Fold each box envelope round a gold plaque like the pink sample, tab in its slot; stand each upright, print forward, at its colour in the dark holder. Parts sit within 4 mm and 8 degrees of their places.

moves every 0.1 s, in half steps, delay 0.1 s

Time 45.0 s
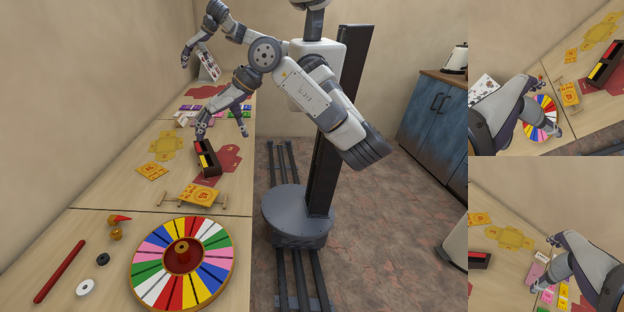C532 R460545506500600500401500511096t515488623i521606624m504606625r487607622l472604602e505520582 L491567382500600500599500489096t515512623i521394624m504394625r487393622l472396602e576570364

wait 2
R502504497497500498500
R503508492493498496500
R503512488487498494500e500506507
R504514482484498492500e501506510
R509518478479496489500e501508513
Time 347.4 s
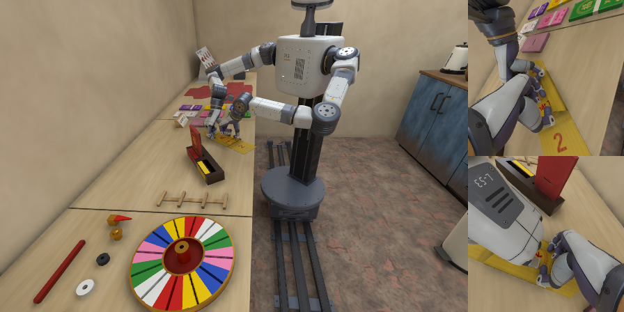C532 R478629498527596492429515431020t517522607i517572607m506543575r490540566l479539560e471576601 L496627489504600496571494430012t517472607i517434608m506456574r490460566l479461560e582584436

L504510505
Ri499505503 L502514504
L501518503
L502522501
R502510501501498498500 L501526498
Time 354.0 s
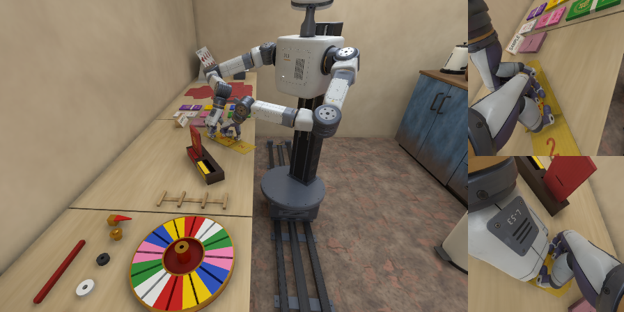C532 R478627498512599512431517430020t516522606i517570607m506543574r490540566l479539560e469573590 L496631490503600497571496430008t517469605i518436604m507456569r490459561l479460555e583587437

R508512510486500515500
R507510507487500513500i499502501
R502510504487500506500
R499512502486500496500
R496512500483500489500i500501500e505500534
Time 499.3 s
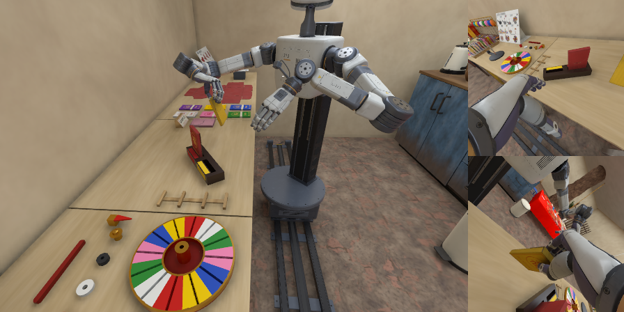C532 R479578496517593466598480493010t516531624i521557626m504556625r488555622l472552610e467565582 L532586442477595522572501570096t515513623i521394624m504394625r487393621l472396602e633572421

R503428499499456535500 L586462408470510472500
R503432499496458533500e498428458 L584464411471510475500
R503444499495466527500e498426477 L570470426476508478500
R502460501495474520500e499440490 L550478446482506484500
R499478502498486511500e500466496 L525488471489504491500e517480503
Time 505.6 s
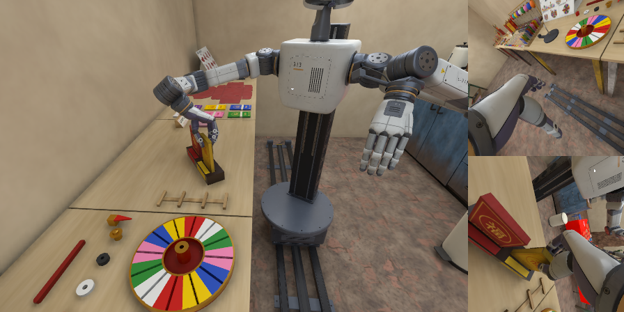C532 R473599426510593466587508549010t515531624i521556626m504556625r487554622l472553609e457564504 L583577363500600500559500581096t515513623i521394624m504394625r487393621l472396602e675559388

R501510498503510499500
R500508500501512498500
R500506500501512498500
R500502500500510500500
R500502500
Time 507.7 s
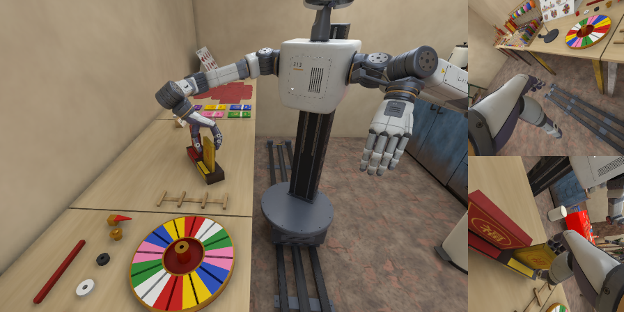C532 R473602425507594467591507540043t515518624i521576625m504575625r487576622l473577609e457565506 L583577363500600500559500581096t515513623i521394624m504394625r487393621l472396602e675559388

R500494500
R500484500
R500470500e497482498
R500454500e496476495
R500444500e497476493
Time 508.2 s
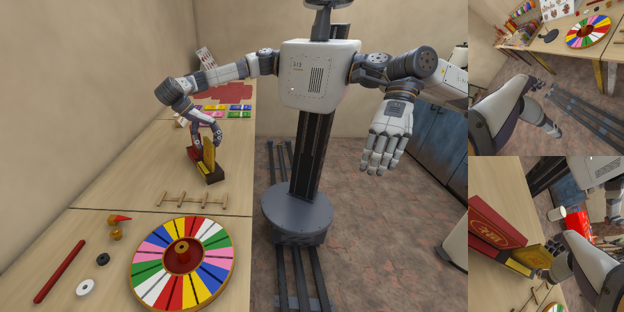C532 R473598425507594467591507540042t515518624i521575625m504575625r487576622l473577609e457563506 L583577363500600500559500581096t515513623i521394624m504394625r487393621l472396602e675559388

R501442498e498476492
R501450498e499480490
R500464500e499482494
hold
hold
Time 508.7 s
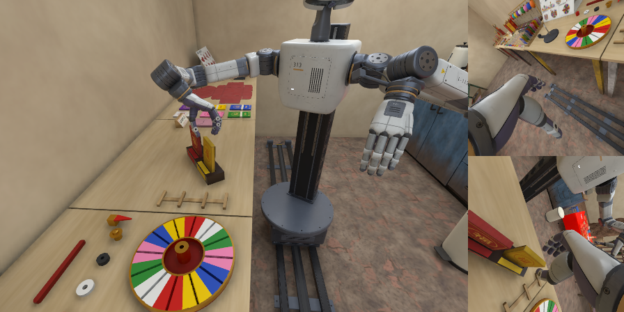C532 R473586425507594467591507540042t515518624i521575625m504575625r487576622l473577609e456558504 L583577363500600500559500581096t515513623i521394624m504394625r487393621l472396602e675559388

hold
hold
R507532507495492508500t500505500i500496500m500495500r500495500l500494500
R516564512491484518500
R514572511492486516500t500505500i500496500m500495500r500495500l500494500
R504558505t500504500i500496500m500495500r500495500l500495500
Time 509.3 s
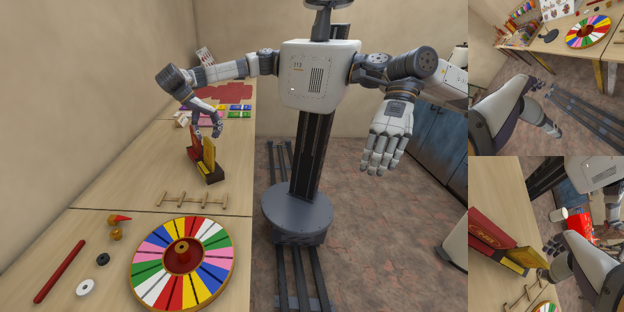C532 R474592426503594465589514544036t515521624i521573625m504572625r487572622l473573609e456560507 L583577363500600500559500581096t515513623i521394624m504394625r487393621l472396602e675559388

R500542500t500504500i500496500m500495500r500495500l500495500
R500530500t500504500i500496500m500495500r500495500l500495500
R500516500t500504500i500496500m500495500r500495500l500495500
R500508500t500504500i500496500m500495500r500495500l500496500
Rt500504500i500496500m500495500r500495500l500496500
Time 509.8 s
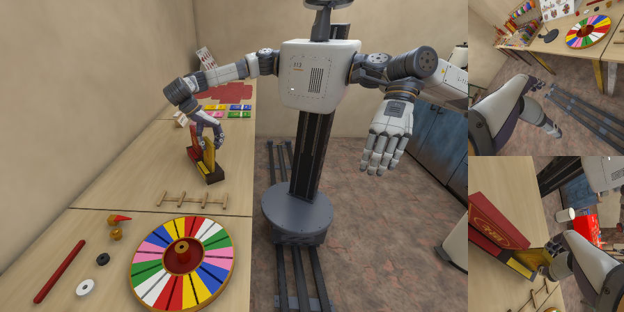C532 R475602427501593463587517546024t515527624i521567625m504565625r487565622l473566609e456564509 L583577363500600500559500581096t515513623i521394624m504394625r487393621l472396602e675559388

Rt500504500i500496500m500495500r500495500l500496500
Rt500504500i500496500m500495500r500495500l500496500
Rt500505500i500496500m500495500r500494500l500496500
Rt500500499i500496500m499500500r500494500l500496500
Rt500500499i500496500m500501499r500494500l500496500
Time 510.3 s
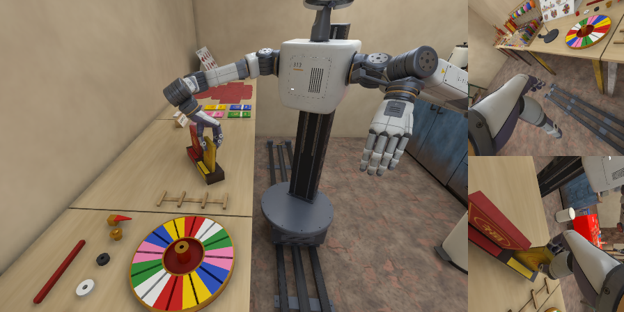C532 R475602427501593463587517546013t515531625i521560625m504558626r487557622l473559609e457564509 L583577363500600500559500581096t515513623i521394624m504394625r487393621l472396602e675559388

Ri500495500r500500499l500496500
Rt500501500i500495500l500496500
Rt500504499i500499499r500499499l500499500
Rt501511497i499497498m500498499r501499500
Rt502518495i499494497m500496499r501498500
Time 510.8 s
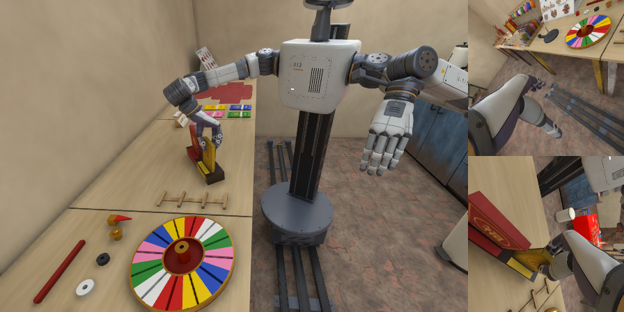C532 R475602427501593463587517546015t515528625i521557626m504559625r487556621l473554609e457564509 L583577363500600500559500581096t515513623i521394624m504394625r487393621l472396602e675559388

Rt501518495i499491497m500496499r501498499
R498498499501500498500r500497499
R495498497504500493500i499490496m500496498r500496498
R490496494506502487500m500496499
R485496490508502484500
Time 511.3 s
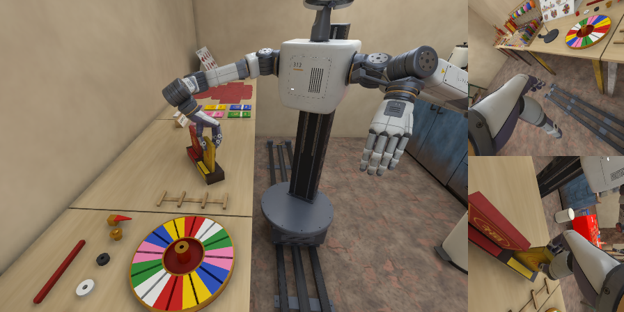C532 R474602426504594465587514547011t515532624i521558625m504557624r487556622l473555609e457565507 L583577363500600500559500581096t515513623i521394624m504394625r487393621l472396602e675559388

R484496492509502482500i500490497m500497499
R487498494508502484500
R489500495505504489500
R495500497503504495500
R498500499502504497500
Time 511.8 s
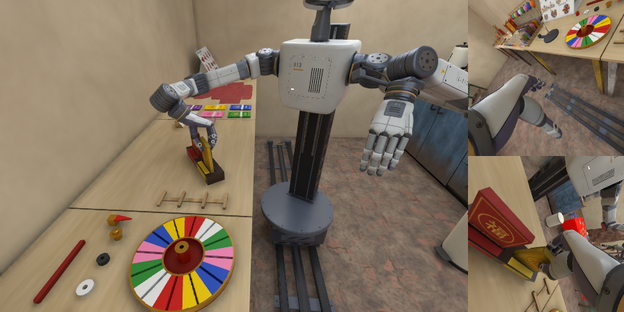C532 R471602425515594470589500545011t515531624i521557625m504557625r487555621l473555609e458565502 L583577363500600500559500581096t515513623i521394624m504394625r487393621l472396602e675559388

R500502500501506498500
R500502500500506500500
hold
hold
hold
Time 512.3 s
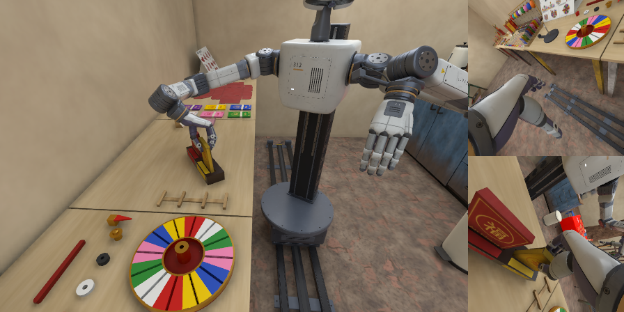C532 R471602425515594470591499542011t515531624i521557625m504557625r487556621l473555609e458566503 L583577363500600500559500581096t515513623i521394624m504394625r487393621l472396602e675559388

R498500499
R498500499501502498500
R498500499
Re498494499
hold
R500500500500500500500
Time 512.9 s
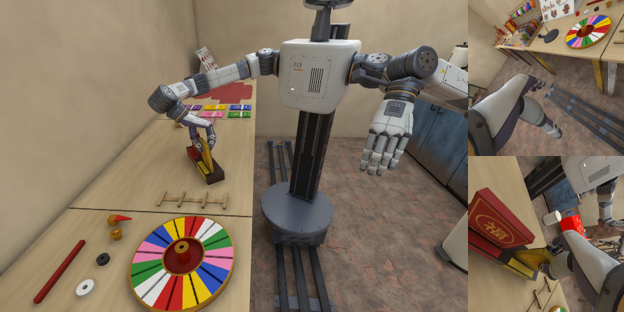C532 R471602425516594471591498542011t515531624i521557625m504557625r487556621l473555609e458565503 L583577363500600500559500581096t515513623i521394624m504394625r487393621l472396602e675559388

hold
Rt501509498i500496499m500499500r500499500
Rt500499500i500499500m500499500r500500501
Rt500498500i500502500m500502500r500502500l500502500
Rt500496500i500504500m500504500r500504500l500505500
Rt500496500i500509500m500508500r500509499l500509500
Ri500508500r500509500l500508500
Rt500501500i500505500l500508500
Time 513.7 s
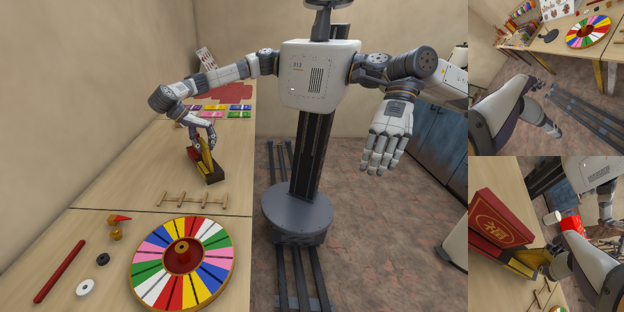C532 R471602425516594471591498542021t514526625i521563626m504562625r487562622l473562609e458565503 L583577363500600500559500581096t515513623i521394624m504394625r487393621l472396602e675559388

hold
hold
hold
Rt500491500i500509500m500510501r500509500l499510500
hold
hold
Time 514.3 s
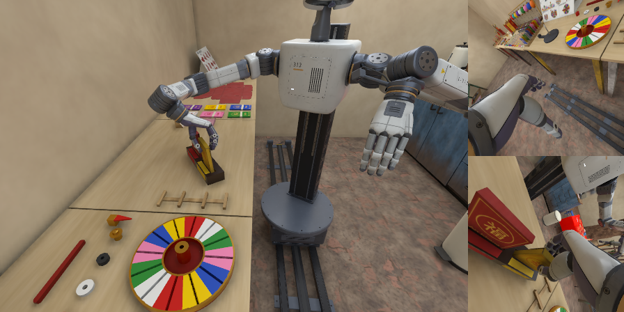C532 R471602425516594471591498542035t514522625i521572626m504572626r487573622l472575609e458565503 L583577363500600500559500581096t515513623i521394624m504394625r487393621l472396602e675559388

Rl500503500
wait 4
R498498499
R498494499
R498484499
R498470499
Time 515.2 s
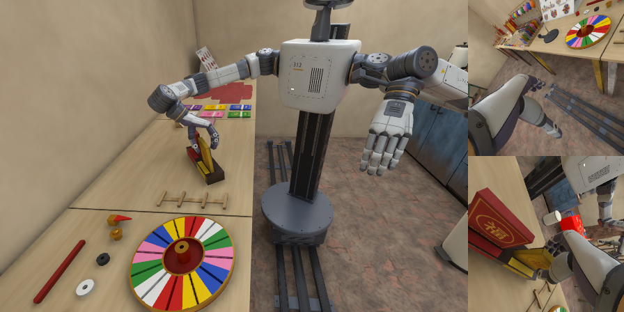C532 R471602425516594471591498542041t514519625i521575626m504575626r487575622l472578609e458565502 L583577363500600500559500581096t515513623i521394624m504394625r487393621l472396602e675559388

R497454498
R497442498
R498434499
R501430503498500503500e495464497
R513430510496500507500
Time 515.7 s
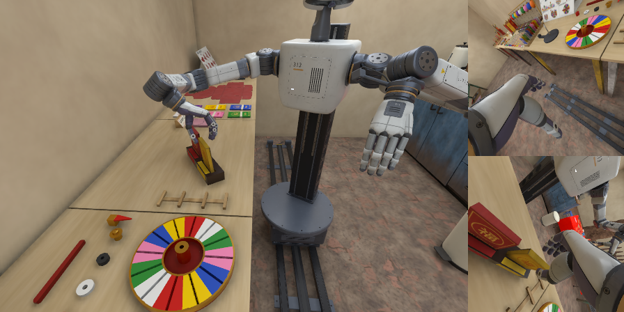C532 R470590424516594471591498542041t514519625i521575626m504575626r487575622l472578609e458560501 L583577363500600500559500581096t515513623i521394624m504394625r487393621l472396602e675559388

R531436522496500510500
R548448532495500511500
R560460540494500513500
R563474542494500510500
R560484540495500508500e492490540
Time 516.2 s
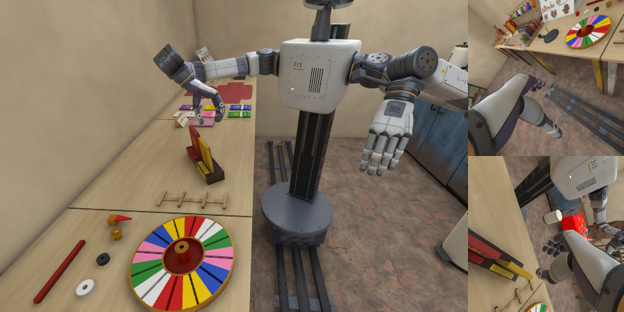C532 R478575430507594467591508542041t514519625i521575626m504575626r487575622l472578609e455554507 L583577363500600500559500581096t515513623i521394624m504394625r487393621l472396602e675559388

R545492530497500505500e495492527
R521498515
R505500503500498500500
hold
R498500499500500500500
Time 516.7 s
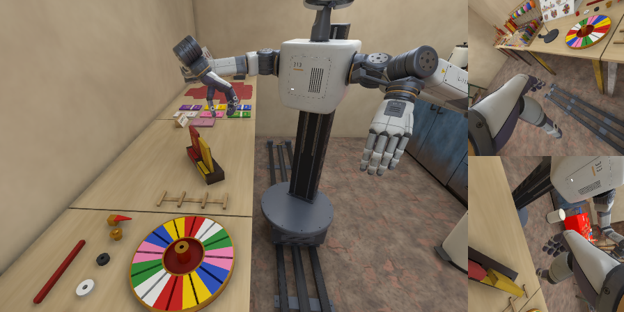C532 R487573436503593464590513541041t514519625i521575626m504575626r487575622l472578609e454553513 L583577363500600500559500581096t515513623i521394624m504394625r487393621l472396602e675559388

R500500500
hold
hold
hold
hold
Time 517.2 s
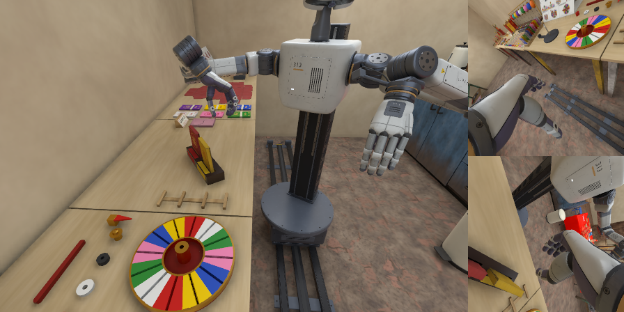C532 R487573436503593464590513541041t514519625i521575626m504575626r487575622l472578609e454553513 L583577363500600500559500581096t515513623i521394624m504394625r487393621l472396602e675559388

hold
hold
hold
hold
hold
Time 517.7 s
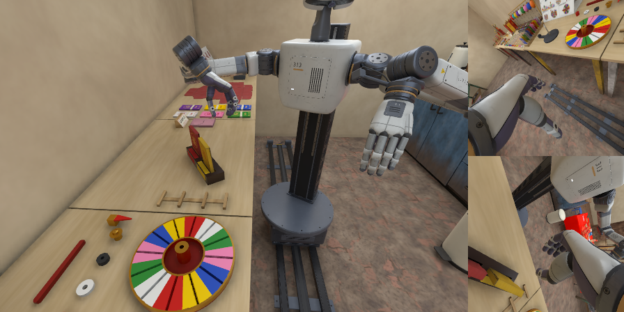C532 R487573436503593464590513541041t514519625i521575626m504575626r487575622l472578609e454553513 L583577363500600500559500581096t515513623i521394624m504394625r487393621l472396602e675559388

done
